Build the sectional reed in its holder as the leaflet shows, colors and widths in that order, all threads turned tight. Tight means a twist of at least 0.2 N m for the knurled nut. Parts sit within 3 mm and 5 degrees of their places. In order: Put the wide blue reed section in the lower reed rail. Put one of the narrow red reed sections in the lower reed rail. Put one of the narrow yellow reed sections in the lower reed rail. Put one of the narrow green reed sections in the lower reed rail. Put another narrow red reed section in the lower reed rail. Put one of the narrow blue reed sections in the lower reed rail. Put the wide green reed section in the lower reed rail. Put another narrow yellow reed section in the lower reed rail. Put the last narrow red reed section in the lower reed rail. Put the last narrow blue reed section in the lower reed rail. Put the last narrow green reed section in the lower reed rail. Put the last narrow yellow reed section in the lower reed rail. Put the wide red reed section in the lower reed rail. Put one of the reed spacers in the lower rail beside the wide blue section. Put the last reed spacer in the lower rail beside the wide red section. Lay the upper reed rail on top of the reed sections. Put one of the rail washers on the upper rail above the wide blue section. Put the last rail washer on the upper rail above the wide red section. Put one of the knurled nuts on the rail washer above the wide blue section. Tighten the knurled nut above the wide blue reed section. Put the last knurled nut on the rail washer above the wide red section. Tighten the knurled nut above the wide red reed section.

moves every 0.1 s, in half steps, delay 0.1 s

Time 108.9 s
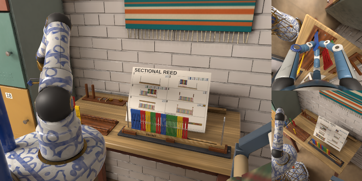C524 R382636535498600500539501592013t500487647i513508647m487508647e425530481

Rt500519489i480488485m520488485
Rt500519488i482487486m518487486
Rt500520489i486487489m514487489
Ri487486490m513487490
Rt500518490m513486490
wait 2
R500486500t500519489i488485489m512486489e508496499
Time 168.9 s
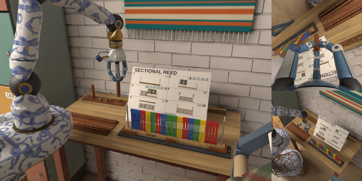C524 R478594505499600501488499599012t500487646i511506646m487507646e413499468

R521504479
R507506492
R502502499
hold
hold
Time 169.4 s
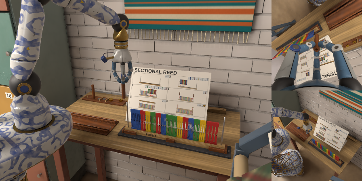C524 R482595501500600500488499599012t500487646i511506646m487507646e416500468

hold
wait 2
R504506500
R508512503501500497500
R511516504
R511518504501500497500
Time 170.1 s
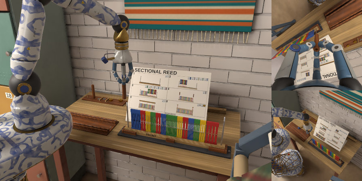C524 R483596501500600501488499599012t500487646i511506646m487507646e417500468

R509518505
R505514502501500497500
R502508499t499511494i486494493
R500502500
hold
